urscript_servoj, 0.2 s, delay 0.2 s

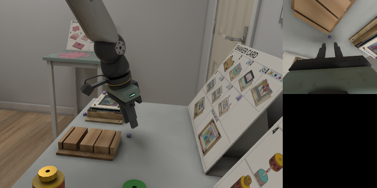R joints 58 36 10 112 -20 16 18, 386 -419 52, 19 -23 -95, 77 64 0, 27. Torso joints 469. Base. Camera -219 -504 342, 94 9 -32, 11 -99 5
servoj([1.0209, 0.6232, 0.1743, 1.9550, -0.3564, 0.2806, 0.3134])
rq_move(193)
set_torso([0.469])
set_base([0.000, 0.000, 0.0000])

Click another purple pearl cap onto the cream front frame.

servoj([0.9987, 0.6518, 0.1453, 1.9684, -0.3650, 0.2262, 0.3266])
rq_move(200)
